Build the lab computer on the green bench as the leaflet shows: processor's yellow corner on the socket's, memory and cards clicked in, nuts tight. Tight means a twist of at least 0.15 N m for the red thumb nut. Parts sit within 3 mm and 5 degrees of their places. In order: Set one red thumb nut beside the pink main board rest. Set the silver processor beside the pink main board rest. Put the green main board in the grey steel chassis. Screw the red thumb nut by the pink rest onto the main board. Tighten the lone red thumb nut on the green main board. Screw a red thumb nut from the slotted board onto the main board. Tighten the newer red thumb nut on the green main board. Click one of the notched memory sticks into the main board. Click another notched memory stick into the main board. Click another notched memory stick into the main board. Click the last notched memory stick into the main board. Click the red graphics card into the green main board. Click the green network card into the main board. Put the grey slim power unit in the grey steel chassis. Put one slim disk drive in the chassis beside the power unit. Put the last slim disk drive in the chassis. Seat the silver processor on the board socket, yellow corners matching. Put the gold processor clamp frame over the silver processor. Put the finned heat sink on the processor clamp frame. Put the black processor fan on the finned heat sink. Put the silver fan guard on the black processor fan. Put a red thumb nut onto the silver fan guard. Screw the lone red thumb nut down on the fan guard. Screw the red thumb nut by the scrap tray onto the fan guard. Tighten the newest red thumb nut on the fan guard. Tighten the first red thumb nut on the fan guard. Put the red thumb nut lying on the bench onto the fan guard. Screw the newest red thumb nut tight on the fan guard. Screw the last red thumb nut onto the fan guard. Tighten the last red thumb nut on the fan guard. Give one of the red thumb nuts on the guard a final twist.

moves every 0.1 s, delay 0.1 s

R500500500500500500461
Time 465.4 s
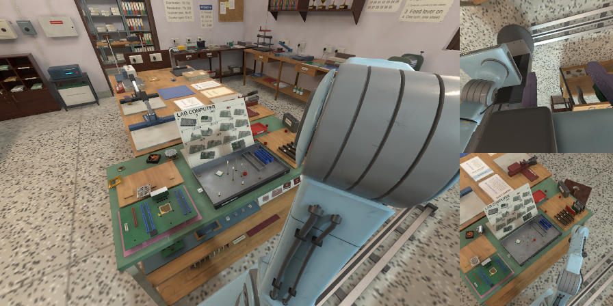C538 R569595350500600500585500552072e530525280

R495497505500497500500
R488492512500493500500
R477492525500486500500
R465496537500478500500
R457500545500474500500
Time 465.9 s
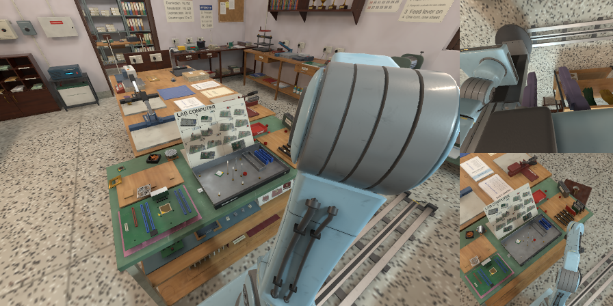C538 R561593358500600500576500565033e530525283

R455501546500473500500
R456500546500473500500
R456500547500473500500
R456501546500473500500
R456501546500473500500
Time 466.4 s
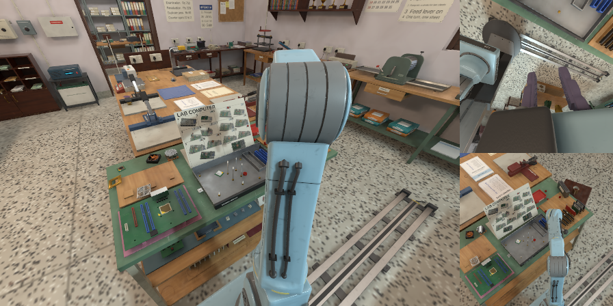C538 R537593384500600500533500594033e524528302

R456500546500473500500
R456500546500473500500
R456501547501472501500
R456501547501472501500
R458503545500474500500
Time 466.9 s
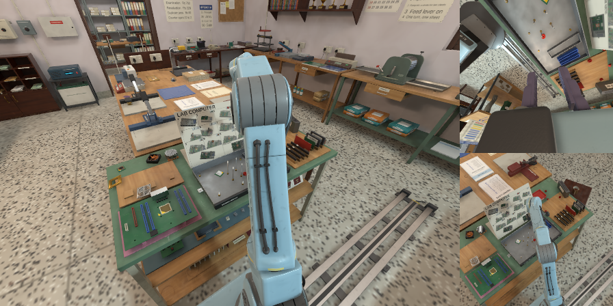C538 R512593409500600500480500598033e516538325

R460507543500476500500
R468520534500480500500
R482542519500489500500
R494558508500496500500
R500564502e496505504
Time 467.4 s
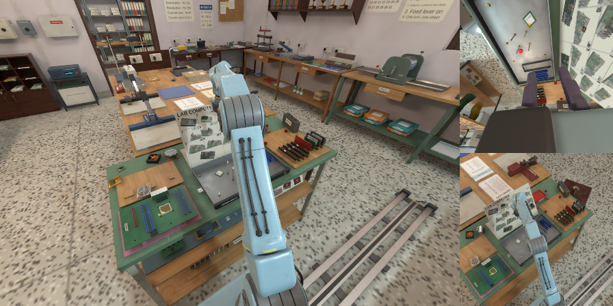C538 R496606426500600499448501586033e509554346

R501562500501500500500e495506505
R501556499
R501544500
R501532500
R500521500
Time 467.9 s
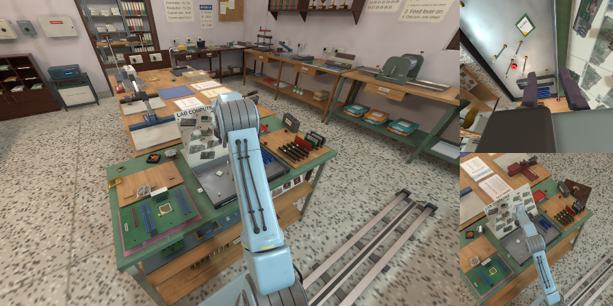C538 R496635426500600500448501585033e507559350

hold
R500501500
hold
hold
R503495499499508501496
R506491498498519501500
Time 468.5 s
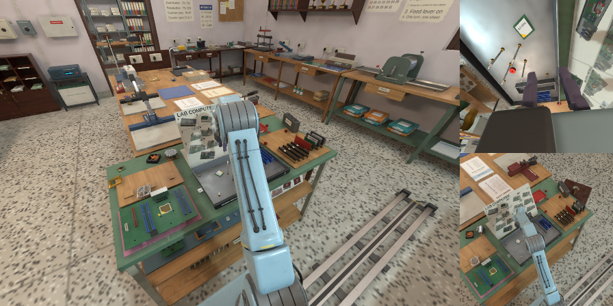C538 R496639426500600500448500585033e507560351

R511493497497531501500
R514497497496541500500
R516499497495546500500
R515500496495546499500
R515500496494545498500e494505502
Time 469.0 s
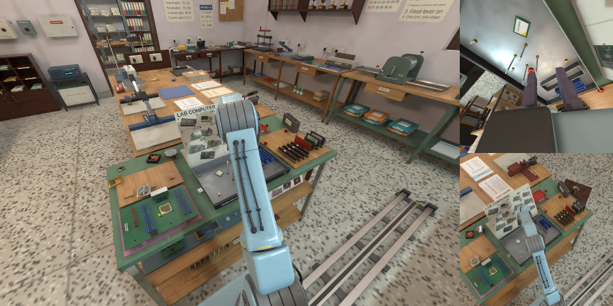C538 R502636425497600494508506599029e507560351

R515500496494545498500e493506503
R515500497494545497500
R516500496493546496500
R515500496492545495500
R515500496492545495500
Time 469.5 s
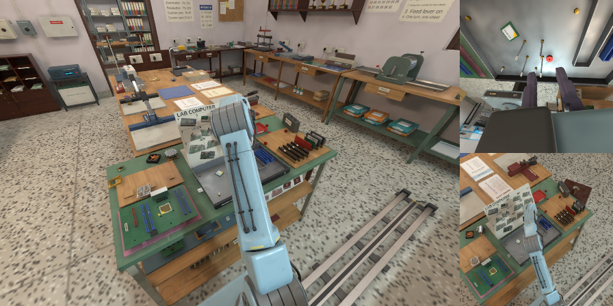C538 R510636423493599486581514556029e505562352

R515500496492544494500
R515502496491545493500
R515510497491544492500e493516510
R514519497492540493500e492519512
R508532498494525496500
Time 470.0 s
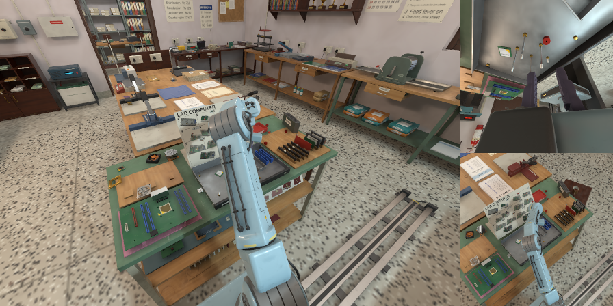C538 R519638421489597478596505472029e502568356

R504540499498509498500
R501536500
R500524499500500500500
R501512500
R500504500
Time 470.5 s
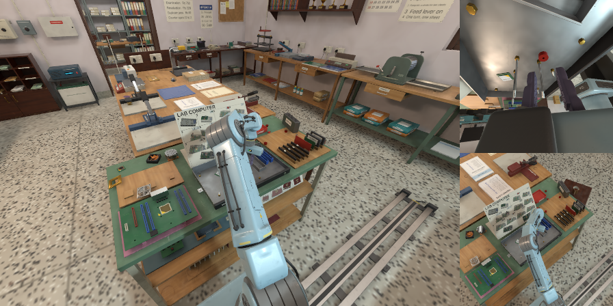C538 R521655420487596475587499451029e500577362

hold
hold
R498502495501506500500
R496505491502512499500
R496513491502512499500
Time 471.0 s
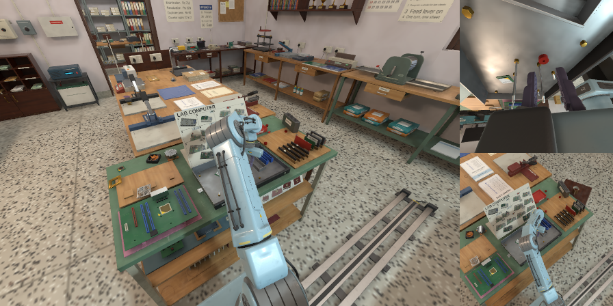C538 R521657419486596476585499448029e499577361

R496522493501508500500
R498525496500504500500e492512504
R499521499
R501515500
R502508499
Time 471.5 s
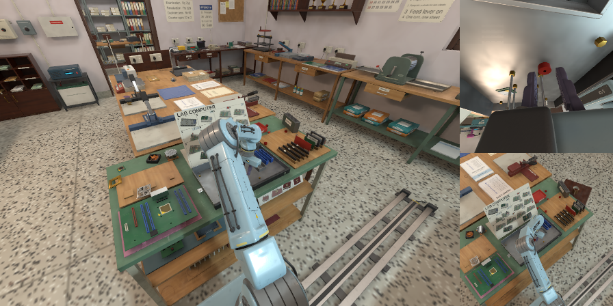C538 R519667416484597479578499437029e495581362

R502503499
R501501499
hold
hold
hold
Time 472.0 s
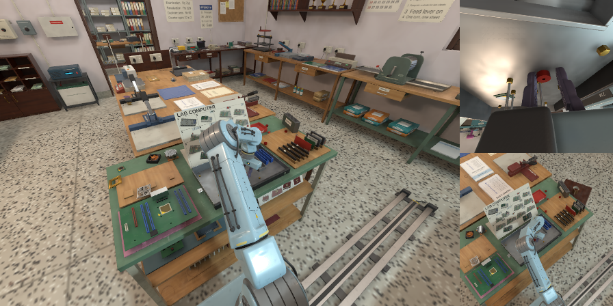C538 R520669416484597480578500437029e495581362

R500500500500500500471
hold
hold
hold
hold
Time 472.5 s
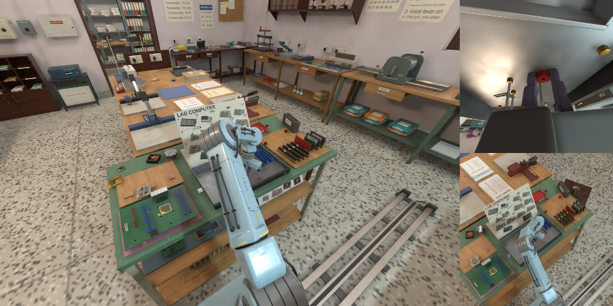C538 R520669416484597480578500437020e495581362

hold
hold
hold
R500487500
R500471500
R500453500
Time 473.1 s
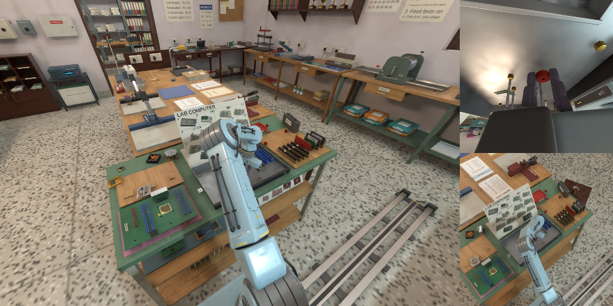C538 R520665415484597480578500437019e495580361

R497444500
R484447496e495474480
R468461492e485480479
R452479489500500500500e476486478
R443493487e470493478
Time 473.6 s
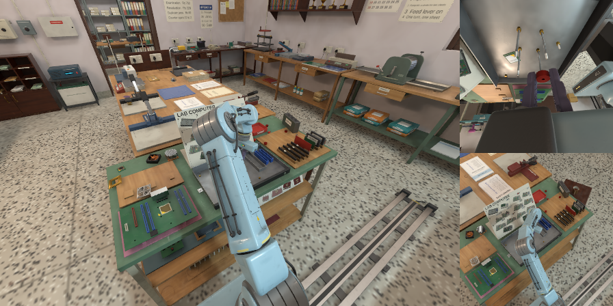C538 R510640413484597480578500437019e494566352

R438500486e467497479
R439500486e469499479
R439500485e471501479
R438501485e472503480
R439501486e473505482
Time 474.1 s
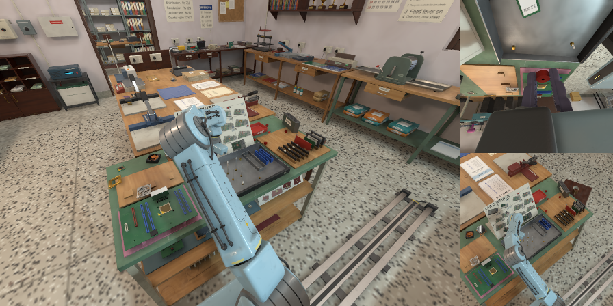C538 R476639405485597480578499437019e476564340

R441506487e474508484
R457525490e476516492
R474545494e479524501
R489553498e484527507
R499547500e489524508
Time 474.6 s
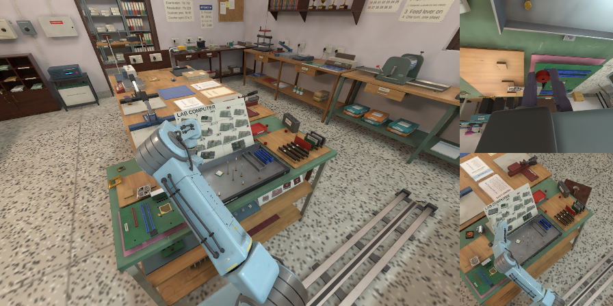C538 R452654400484597479578499437019e462572335

R501537500
R500525500
R501513500501500500500
hold
hold
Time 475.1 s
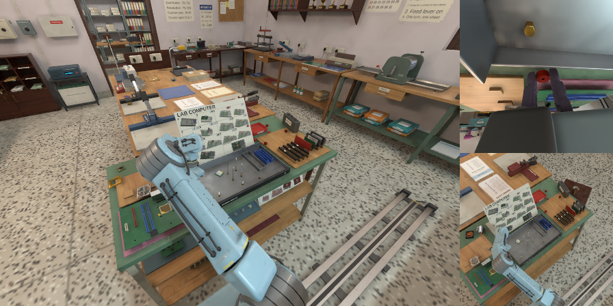C538 R452668400484597480578500437019e459581338

R500500500
hold
R500502500
R500503500
R500504500
R500504500
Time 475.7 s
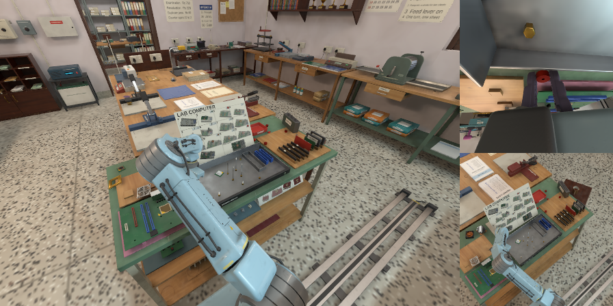C538 R452669400484597480578500437019e458582338

R500504500
R500504500
hold
R500500500
hold
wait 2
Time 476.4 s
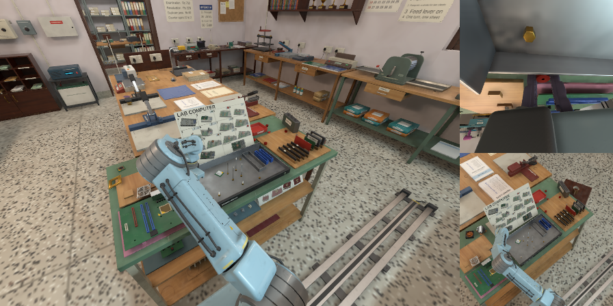C538 R452670400484597480578500437019e458582339

hold
hold
R500500500500500500510
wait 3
R500499500
R500493500
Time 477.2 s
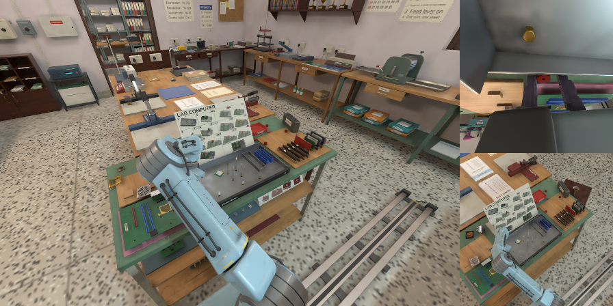C538 R452670400484597480578500437029e458582339

R499487500
R499489501
hold
hold
hold
R500487499499500500507
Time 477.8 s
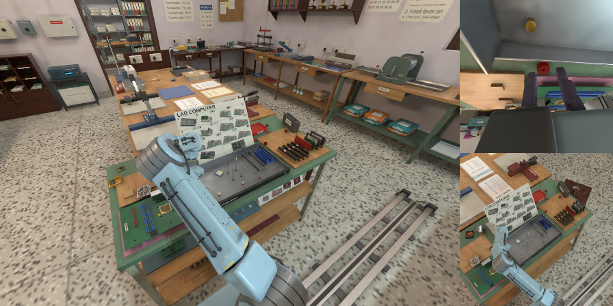C538 R452666400484597480578500437029e459580338

R500472500
R501456500
R502449501501497501500
R512455504505483502500
R523470509508468502500e521478499
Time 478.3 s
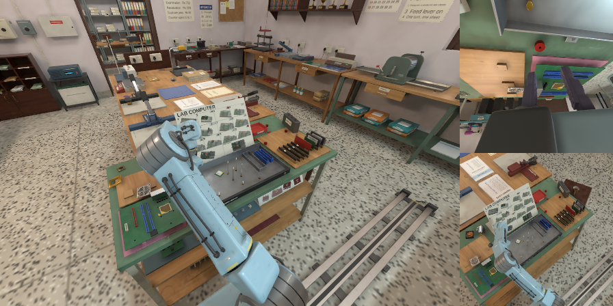C538 R453649400484597480579500439036e464571335

R529486511509460502500e521483503
R530496511509458502500e522486505
R532499512509456502500e522487506
R532500512509456501500
R532500512508455499500
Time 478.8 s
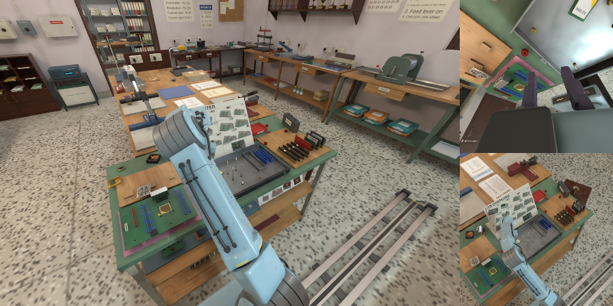C538 R468641406491599488599510508036e476561336

R531502511507456498500
R531511511507456498500
R528522510506462497500
R516534506503477498500
R505540502501492499500e495516513
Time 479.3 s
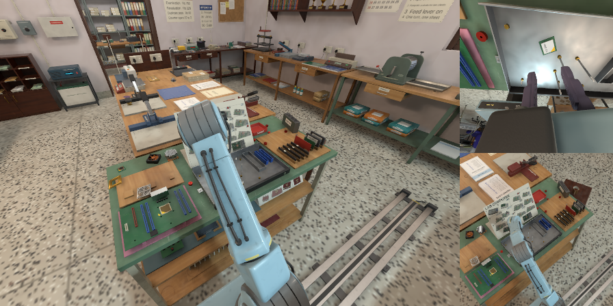C538 R485646412500600499561501579036e488557341

R501535500
R500525499
R500511500
hold
hold
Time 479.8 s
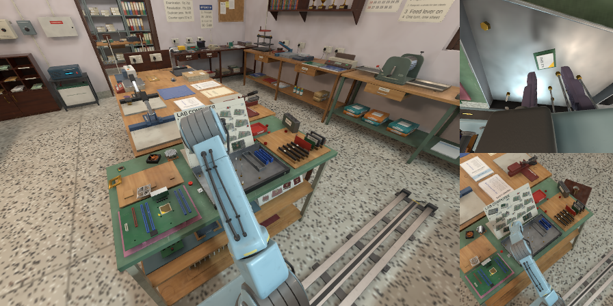C538 R486661413501600500555500583036e486564346

R500500500
R500501500
R500507500
R501514500
R501518500500500501500
R501518501
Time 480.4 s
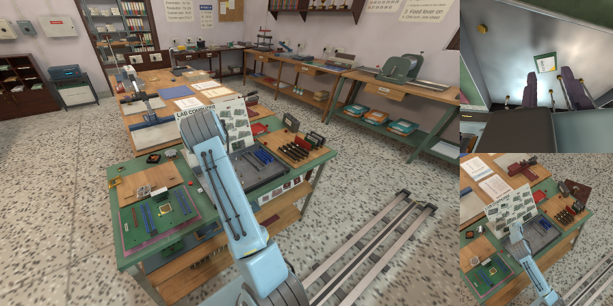C538 R486664413501600500556500583036e486565347

R502512502
hold
hold
hold
R500500500500500500464
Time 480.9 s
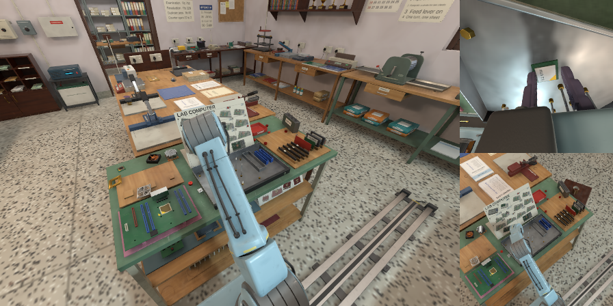C538 R487669413500600500556500583036e486568349

hold
hold
hold
hold
hold
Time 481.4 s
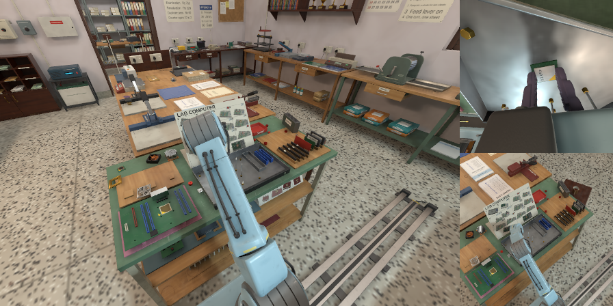C538 R487669413500600500556500583028e486568349

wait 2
R500486500
R500470500
R500453500
R499444498500503500500e503476478
R495448488500517500500
